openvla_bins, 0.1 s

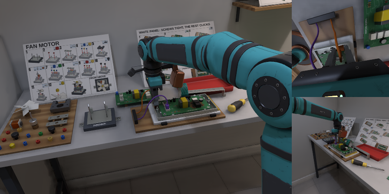R 38 15 979, 8 87 50, -17 -48 86, 27. Camera 566, -8 -86 -50

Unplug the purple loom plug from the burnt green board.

137 121 124 128 128 128 62
